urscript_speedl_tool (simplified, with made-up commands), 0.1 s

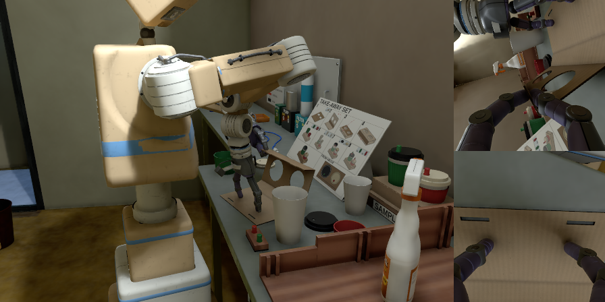R 53 468 989, 14 99 7, -46 0 89, 85, tips 0 -52 146, 0 50 146. L 118 360 1138, 25 18 -95, 15 96 23, 0, tips 0 7 146, 0 -7 146. Base. Camera 487, -1 30 95, 100 2 0

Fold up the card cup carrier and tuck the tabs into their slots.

right: speedl(in_tool([0.002, -0.008, 0.009, 0.00, 0.00, 0.00]), a=5)
right: rq_move(82)
right: set_thumb([0.000, 0.000, 0.000])
right: set_index([0.000, 0.000, 0.000])
left: speedl(in_tool([0.116, -0.053, 0.027, -0.04, 0.29, 0.82]), a=5)
left: rq_move(255)
left: set_thumb([0.000, 0.000, 0.000])
left: set_index([0.000, 0.000, 0.000])
set_base([0.000, 0.000, 0.00])
